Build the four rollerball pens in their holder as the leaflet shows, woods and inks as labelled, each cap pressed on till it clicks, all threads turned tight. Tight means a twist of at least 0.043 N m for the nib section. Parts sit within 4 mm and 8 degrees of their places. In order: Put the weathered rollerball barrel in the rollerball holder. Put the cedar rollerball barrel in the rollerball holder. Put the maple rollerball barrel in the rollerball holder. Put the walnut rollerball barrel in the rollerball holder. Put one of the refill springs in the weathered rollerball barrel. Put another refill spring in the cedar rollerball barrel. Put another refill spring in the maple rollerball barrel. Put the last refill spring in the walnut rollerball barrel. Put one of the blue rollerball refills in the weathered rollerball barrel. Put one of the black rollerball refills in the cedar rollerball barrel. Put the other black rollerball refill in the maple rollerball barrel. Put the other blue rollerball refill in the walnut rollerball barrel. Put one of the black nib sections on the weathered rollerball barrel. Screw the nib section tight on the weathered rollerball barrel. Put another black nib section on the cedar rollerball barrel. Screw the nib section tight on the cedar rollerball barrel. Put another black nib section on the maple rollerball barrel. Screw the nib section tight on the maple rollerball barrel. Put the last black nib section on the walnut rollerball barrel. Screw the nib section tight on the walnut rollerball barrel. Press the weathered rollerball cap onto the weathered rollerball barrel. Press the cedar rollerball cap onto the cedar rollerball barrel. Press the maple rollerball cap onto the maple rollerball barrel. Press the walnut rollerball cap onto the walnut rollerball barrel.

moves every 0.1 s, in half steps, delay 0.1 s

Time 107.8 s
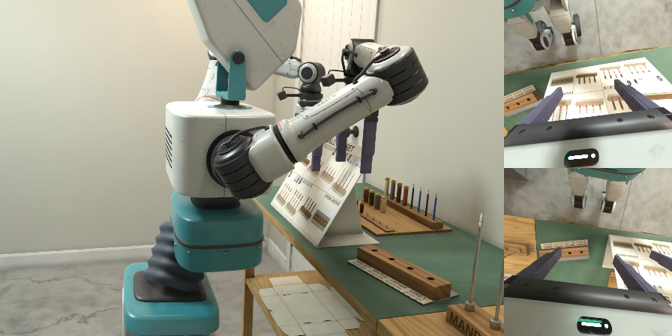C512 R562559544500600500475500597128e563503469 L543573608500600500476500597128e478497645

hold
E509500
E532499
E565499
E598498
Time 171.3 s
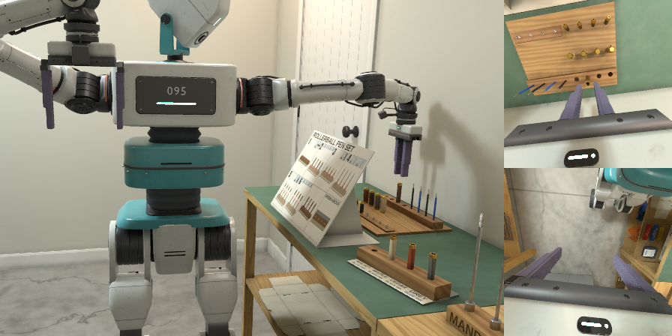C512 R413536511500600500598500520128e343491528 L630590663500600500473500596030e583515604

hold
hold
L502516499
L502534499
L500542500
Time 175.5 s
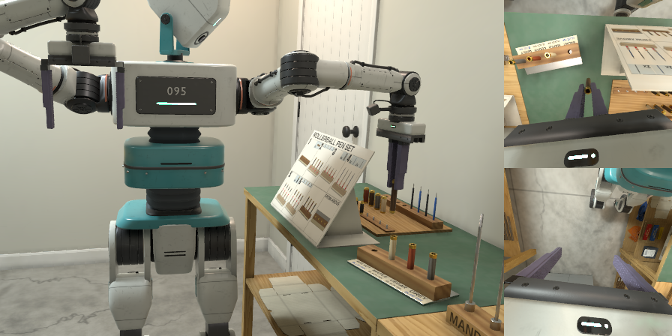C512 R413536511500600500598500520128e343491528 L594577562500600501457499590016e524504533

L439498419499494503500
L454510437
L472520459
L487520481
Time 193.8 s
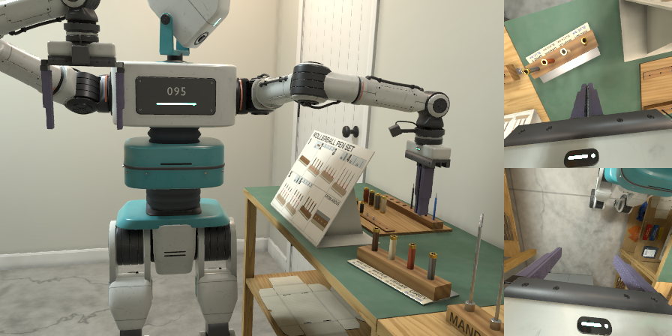C512 R413537511500600500598500520128e343491528 L606587543500600500479500598004e533510535

L457482409500468500500
L461486414500470500500
L466492425498474501500
L475504443498484501500
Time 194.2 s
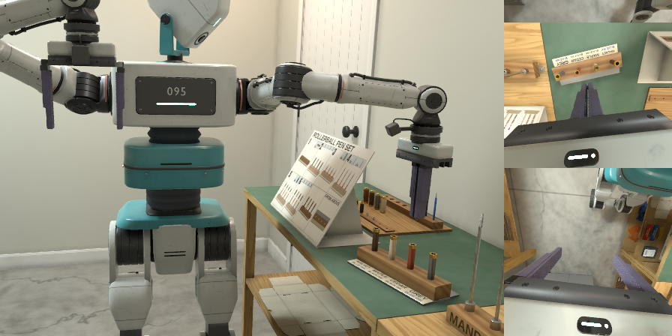C512 R413536511500600500598500520128e343491528 L597584523501600501458500591004e523510532

L482514460
L491516478
L497514492
L500510500
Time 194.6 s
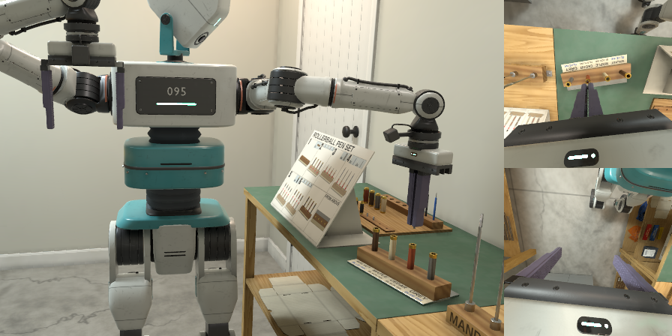C512 R413536511500600500598500520128e343491528 L594586516500600500454500589004e520513531

L501506502
hold
hold
hold
L500518500e506500500
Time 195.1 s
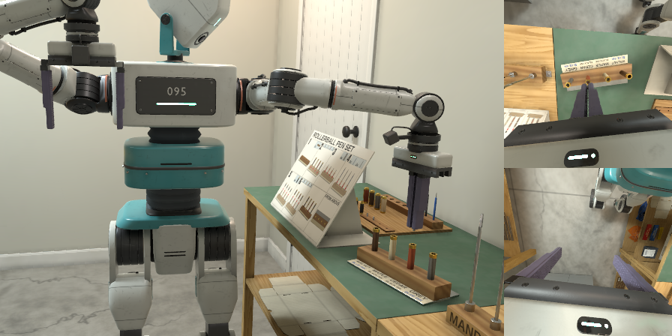C512 R413536511500600500598500520128e343491528 L594587516500600500454500589004e520513531

L500534500
L500534500
L500528500
L500522500
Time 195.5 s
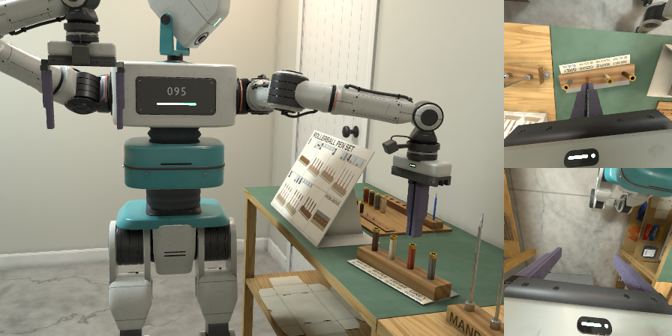C512 R413536511500600500598500520128e343491528 L594593516500600500454500589004e521515530

L500518500500500500514
L500510500
hold
hold
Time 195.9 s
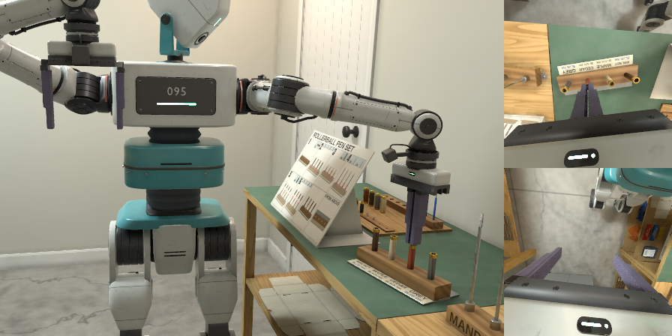C512 R413536511500600500598500520128e343491528 L594597516500600500454500589010e521517530

hold
hold
L504480513500506500500
L508462531500514500500
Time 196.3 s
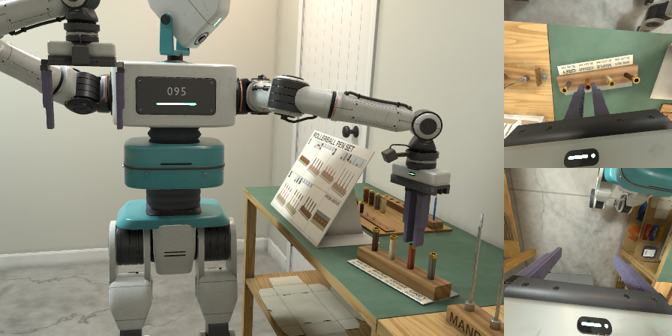C512 R413536511500600500598500520128e343491528 L594597516500600500454500589018e521517530

L515464552500520500500
L518478568500524500500
L522490579501530502500e522480508
L525494587501532502500e528482509
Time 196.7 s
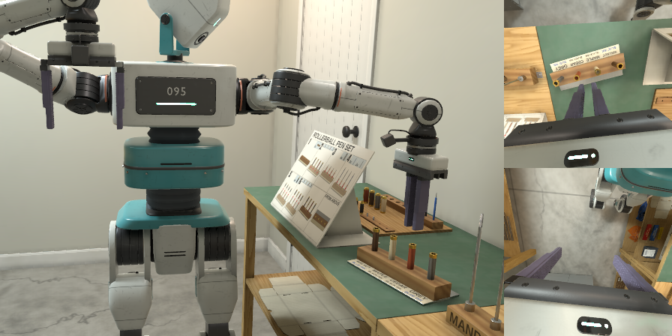C512 R413536511500600500598500520128e343491528 L597590526500600500467500594018e522513531

L523498595500530500500e531484511
L523500600502530499500
L517500602502530499500
L513500603502528499500
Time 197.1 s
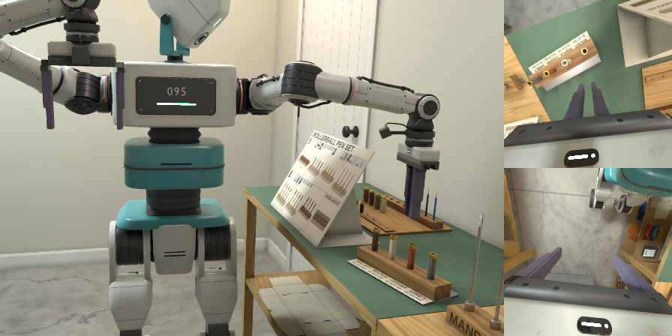C512 R413537511500600500598500520128e343491528 L601589544500600499487501599018e529509533

L511500604502528499500e542484520
L508500605502530499500
L501500603500530500500
L496500602500530500500
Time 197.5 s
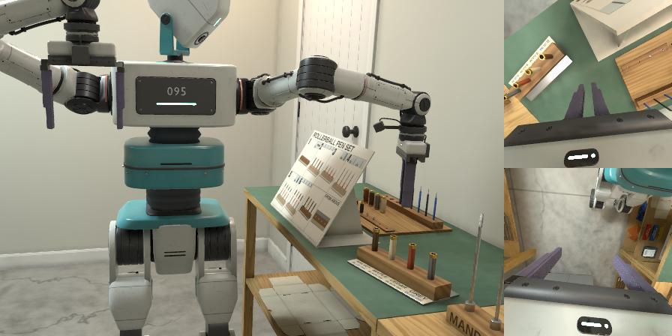C512 R413536511500600500598500520128e343491528 L604589570500600500512500599018e538506538

L494500603502532499500
L492500604502530499500
L490502602503530501500e551486540
L489502599503532501500
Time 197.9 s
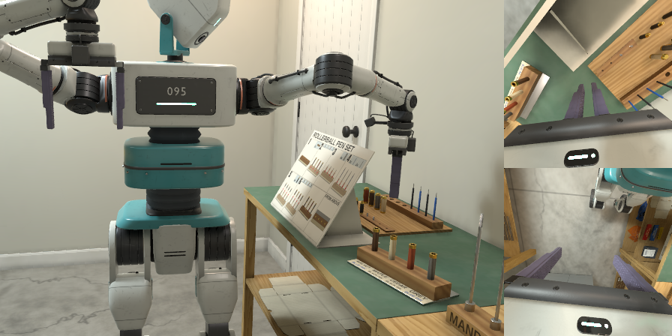C512 R413537511500600500598500520128e343491528 L603589593500600499534501594018e549504544

L488506590502534499500
L491514579502532499500
L491528575502522499500
L492542570500512500500
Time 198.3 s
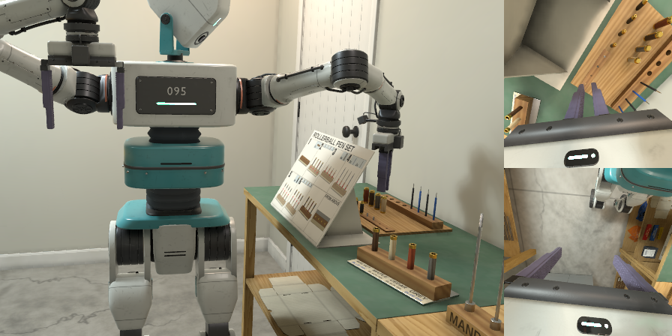C512 R413537511500600500598500520128e343491528 L601591613500600500556500583018e559502554

L495548548
L498546520
L501532504502500499500
L501518502
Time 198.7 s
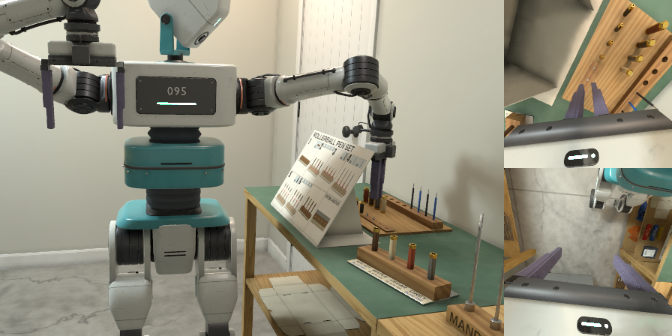C512 R413536511500600500598500520128e343491528 L599601623500600499561501579018e567505562

L500508500
L500504500
hold
hold
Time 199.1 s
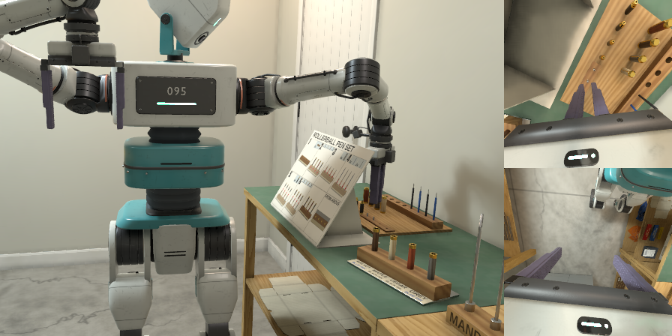C512 R413536511500600500598500520128e343491528 L600603623500600500561500579018e568507562

hold
L499520498
L497542499
L498550501
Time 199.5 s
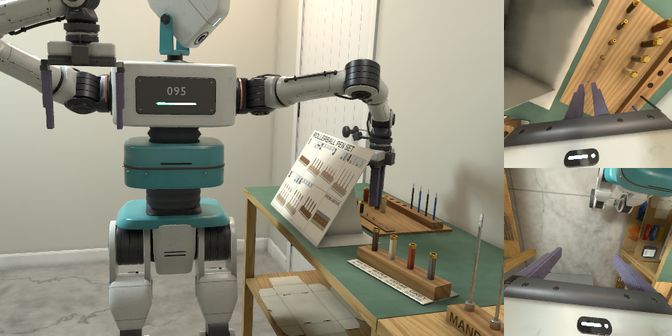C512 R413536511500600500598500520128e343491528 L599605623500600500561500579018e568507562

L500548500
L500538500
L500524500
L500510500
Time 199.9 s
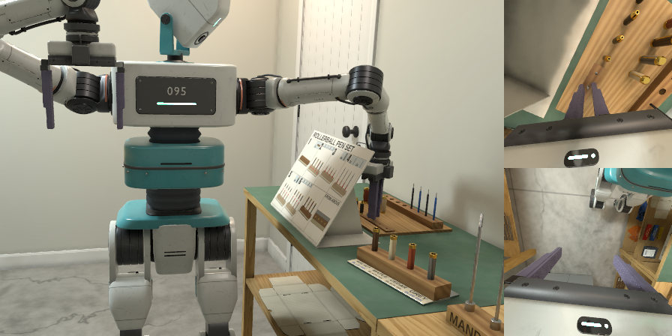C512 R413536511500600500598500520128e343491528 L599616623500600500561500580018e571511564

hold
L500500500
L502500499500500500482
hold
L500500500
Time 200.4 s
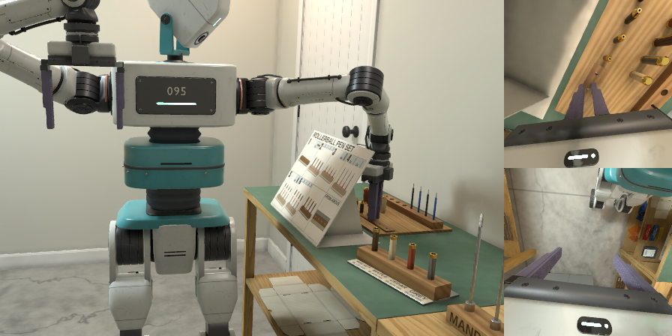C512 R413536511500600500598500520128e343491528 L599617623500600500561500579018e571512565

hold
hold
hold
hold
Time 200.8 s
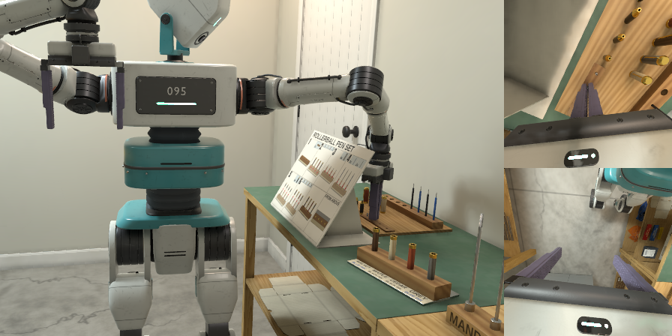C512 R413536511500600500598500520128e343491528 L599617623500600500561500579004e571512565

hold
L500486500500496500500
L501468496500492500500
L513450475500488500500
L525440454500484500500
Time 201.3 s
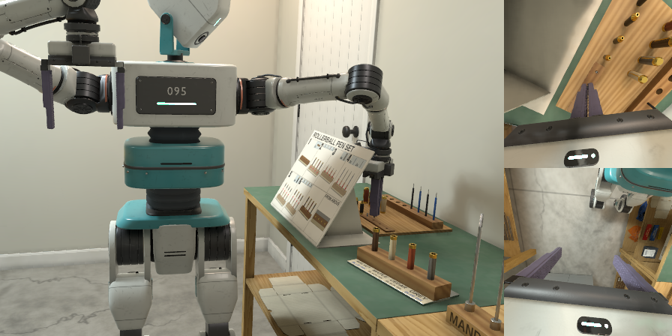C512 R413536511500600500598500520128e343491528 L600612622500600500557500582004e570510564

L531450441500476500500
L533466436500470500500
L540474425500470500500e472492472
L543476414498470501500
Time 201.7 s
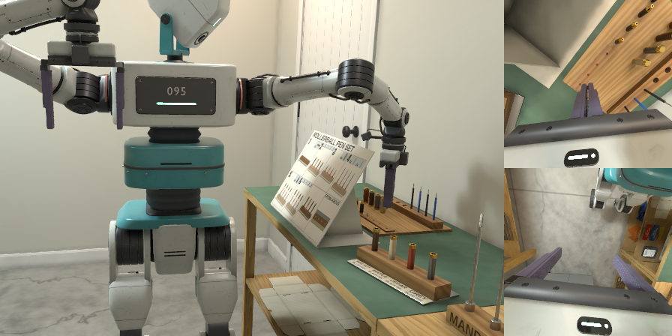C512 R413537511500600500598500520128e343491528 L606603611500600500543499590004e563507555

L539474407498470501500
L532474405500470500500
L520474401500470500500
L506474399499470498500
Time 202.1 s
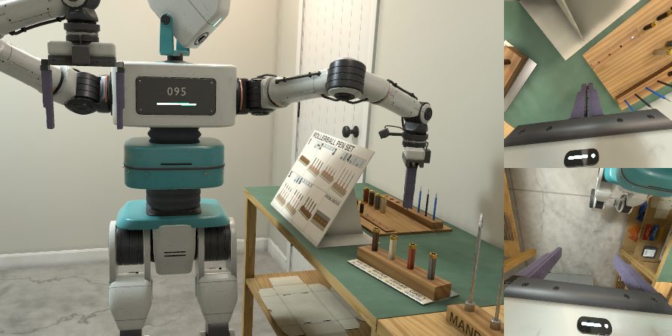C512 R413536511500600500598500520128e343491528 L615596588500600501519499598004e556507549

L492474399497468499500e451494466
L478474402498468501500e447488469
L465474406498468501500
L455474410500468500500
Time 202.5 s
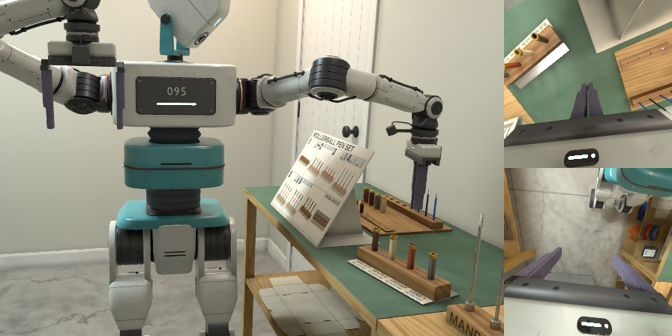C512 R413536511500600500598500520128e343491528 L612590566500600500495500600004e545506541

L448476414500470500500
L442478416498472501500
L441478418499470503500
L444480422499470503500e436494485
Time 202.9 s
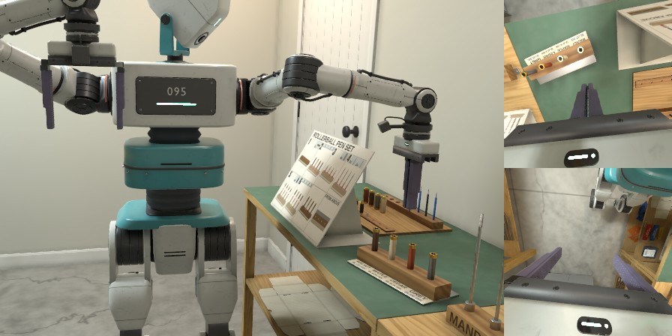C512 R413536511500600500598500520128e343491528 L601586549501600500475500597004e528506534

L448488427500472500500e442494490
L453494436500476500500e449502492
L465508451498486501500
L477520468
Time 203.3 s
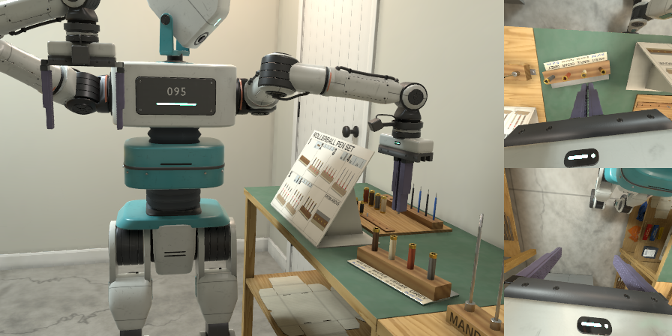C512 R413537511500600500598500520128e343491528 L589583532501600500454500589004e515506531

L489522485
L499516496
L500510500
hold
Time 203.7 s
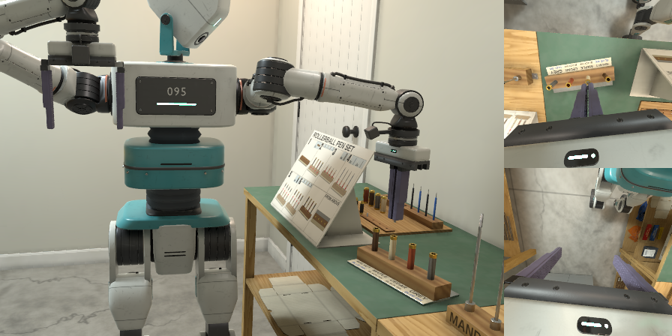C512 R413536511500600500598500520128e343491528 L587587529500600500454500589004e512508530

L500502500
hold
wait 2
L502516499
L502532499
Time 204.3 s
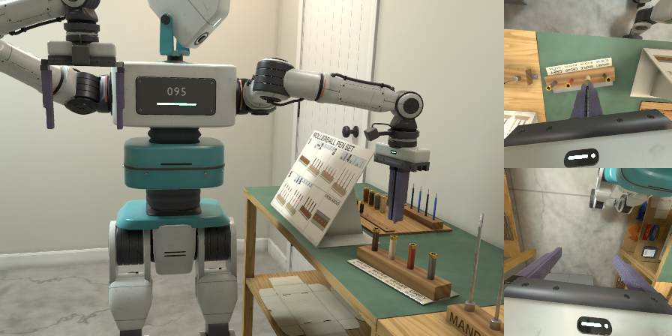C512 R413536511500600500598500520128e343491528 L587588529500600500454501589004e512509530

L501534502
L500528500
L500522500
L500518500500500500514
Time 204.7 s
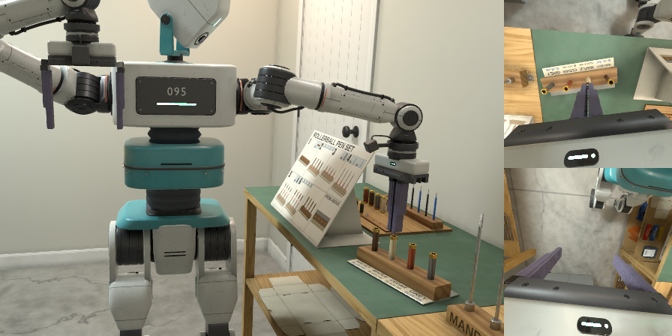C512 R413536511500600500598500520128e343491528 L587595529500600500454500589004e513512530

L500510500
hold
hold
hold
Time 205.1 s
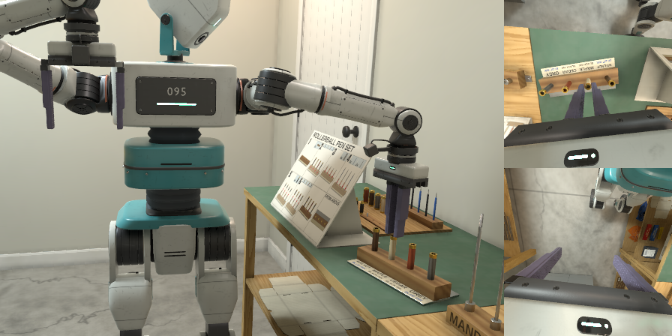C512 R413536511500600500598500520128e343491528 L587596529500600500454500589018e513514530

hold
L503476509500508500500
L509454520500516500500e504468505
L516454541500520500500e515464508
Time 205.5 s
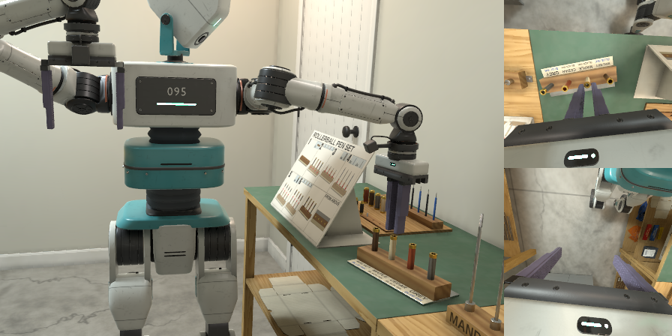C512 R413537511500600500598500520128e343491528 L587594530500600500456500590018e513513530

L523464562500524500500e526472508
L527478575503530501500e535478509
L530490583502534499500
L530500591500532500500
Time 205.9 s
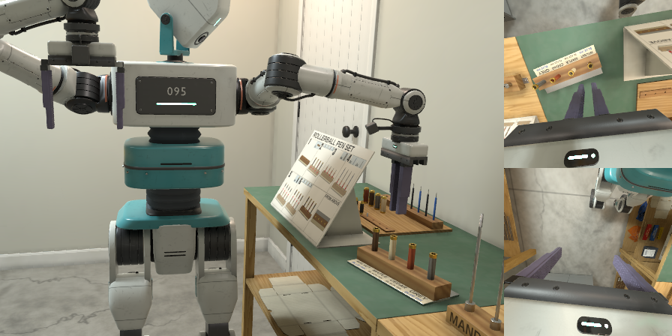C512 R413536511500600500598500520128e343491528 L593586544500600500477500597018e518506532

L532502595500528500500
L527504599502528499500
L521504601502528499500e556486523
L517504602500528500500e560484528
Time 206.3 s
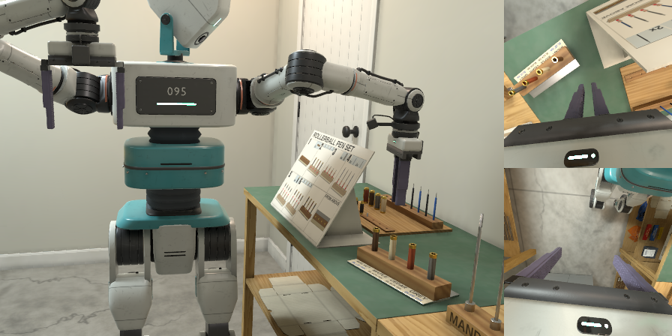C512 R413536511500600500598500520128e343491528 L598587563500600500496500600018e530504535

L511504604500530500500e559486531
L507504603502530499500e556486534
L500502601502530499500
L496502602502530499500
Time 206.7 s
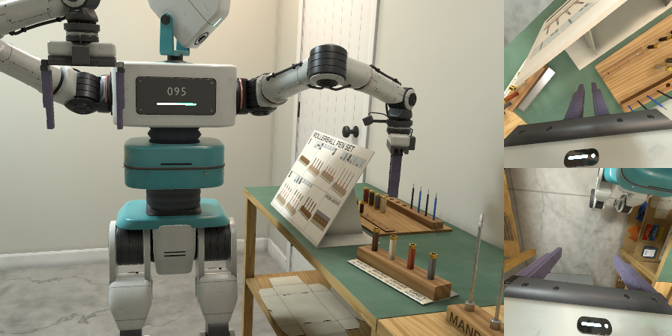C512 R413537511500600500598500520128e343491528 L601588588500600499521501598018e543500542

L494504603502530499500
L491506604502530499500
L489508599502532499500
L489510588502534499500
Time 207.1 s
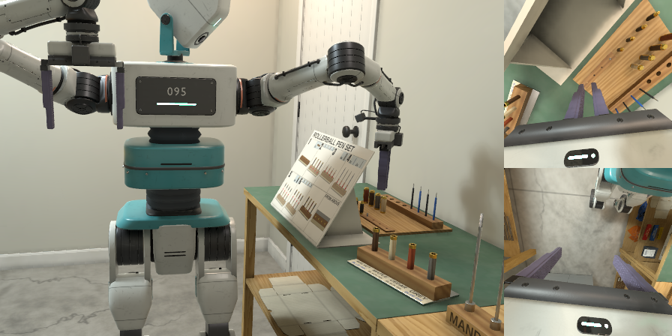C512 R413536511500600500598500520128e343491528 L599589611500600500543500590018e556498552

L492516578500532500500e545496552
L493530574502522499500e544502557
L493546568502510499500
L494550544
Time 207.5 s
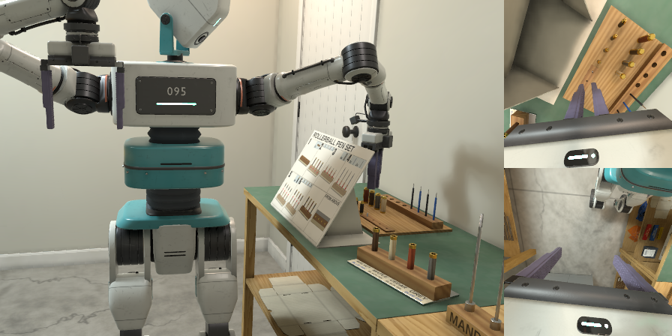C512 R413537511500600500598500520128e343491528 L597594629500600500560500580018e566497565

L498544520
L500530506
L501518502
L500510500
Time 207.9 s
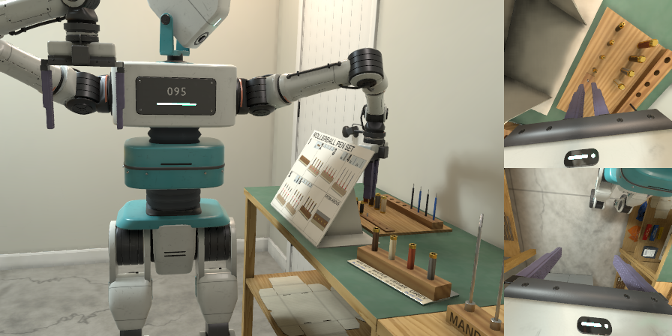C512 R413536511500600500598500520128e343491528 L597602633500600500560500580018e572501571

hold
hold
hold
L500522500
L500544500
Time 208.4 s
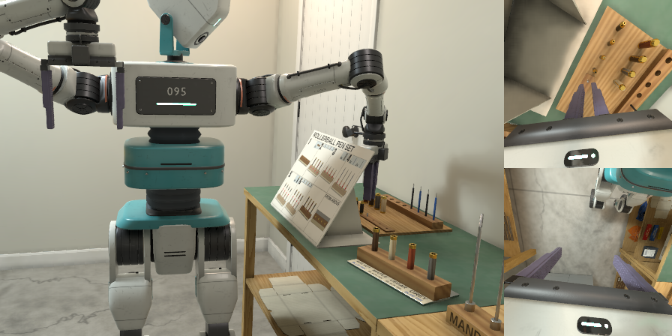C512 R413536511500600500598500520128e343491528 L597603633500600500560500580018e572501571

L500552500
L499548498
L498538501
L500524500
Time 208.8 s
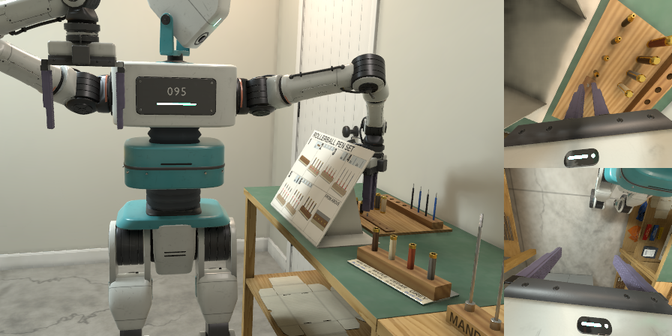C512 R413536511500600500598500520128e343491528 L597614633500600500560500580018e574504574

L500512500
hold
hold
L500498500500500500482
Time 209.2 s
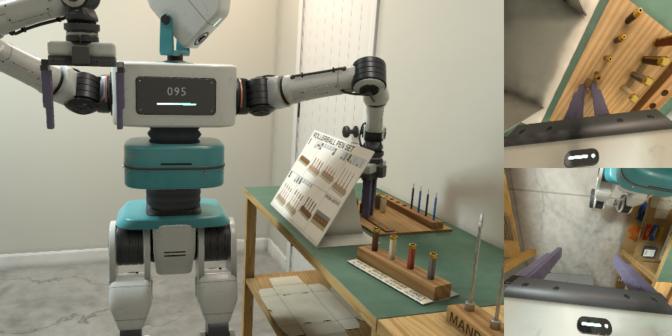C512 R413536511500600500598500520128e343491528 L596617633500600500560500580018e575506576

hold
hold
hold
hold
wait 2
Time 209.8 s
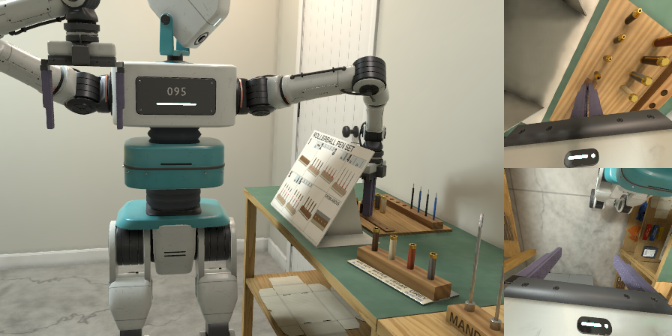C512 R413536511500600500598500520128e343491528 L596617633500600500560500580004e575506575

hold
L500486500500498500500
L503470495500494500500
L515456468500490500500
L527450442500488500500
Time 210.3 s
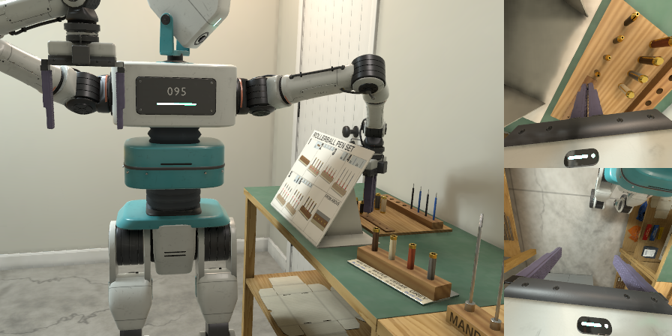C512 R413536511500600500598500520128e343491528 L597612632500600500558500582004e574504574

L532458432501478502500
L534470432499468503500
L537474422498468501500
L542472412500470500500
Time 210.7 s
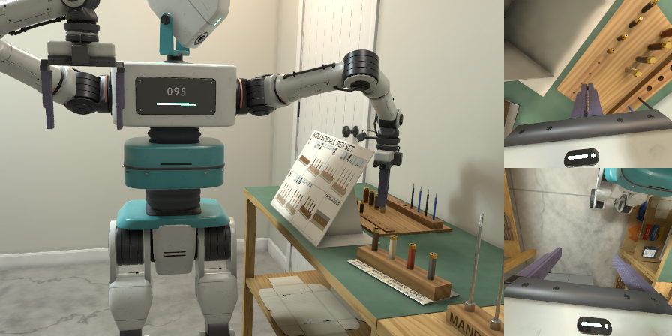C512 R413536511500600500598500520128e343491528 L605604617500600500542500591004e567502563

L542472406500470500500e466496461
L538472405497470499500
L529470404497470499500
L515468400500468500500
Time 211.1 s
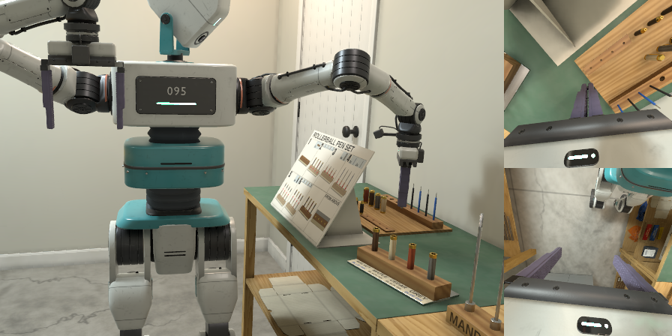C512 R413536511500600500598500520128e343491528 L612598598500600500523500597004e559502554

L498466399500466500500
L482466403498466501500
L465466406498468501500e432484461
L450466413500468500500
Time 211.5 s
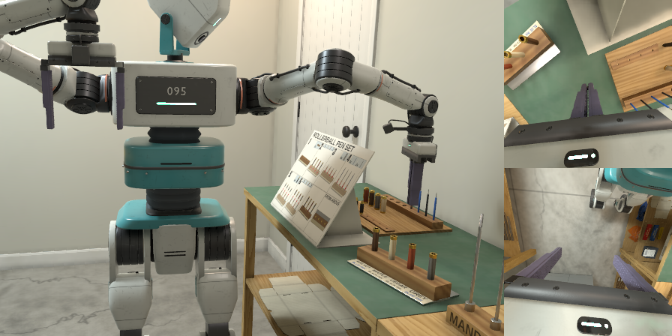C512 R413537511500600500598500520128e343491528 L612590574500600501495499600004e548502544

L435468420498470501500
L427472427498472501500
L425474432500470500500
L426478436501468502500e411494481
